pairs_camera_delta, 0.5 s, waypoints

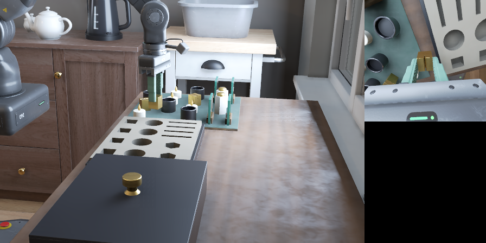R -76 -73 1352, -1 95 33, -37 30 -88, 30. Base. Camera 464, 1 -95 -32

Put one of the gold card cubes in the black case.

position x=-64 y=+47 z=-187 rotation rx=-0.3 ry=-9.6 rz=-3.2 grip=-4 | base forward=+0 left=+0 turn_left=+0.0
